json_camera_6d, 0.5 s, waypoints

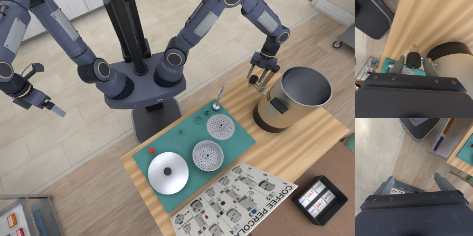R -493 -39 667, 3 41 91, 91 37 -19, 110. L 404 -210 905, -15 70 70, 89 40 -21, 50. Base. Camera 872, -3 -40 -91
{"right": {"position": [-0.493, -0.039, 0.667], "rotation": [0.413, -0.838, 0.357, 0.910, 0.365, -0.195], "gripper": 0.110}, "left": {"position": [0.404, -0.210, 0.905], "rotation": [0.423, -0.591, 0.686, 0.893, 0.400, -0.206], "gripper": 0.050}, "base": [0.000, 0.000, 0.000]}

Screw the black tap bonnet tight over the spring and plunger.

{"right": {"position": [-0.494, -0.039, 0.668], "rotation": [0.413, -0.838, 0.356, 0.910, 0.365, -0.195], "gripper": 0.110}, "left": {"position": [0.398, -0.210, 0.904], "rotation": [-0.458, -0.549, 0.699, 0.858, -0.480, 0.185], "gripper": 0.050}, "base": [0.000, 0.000, 0.000]}
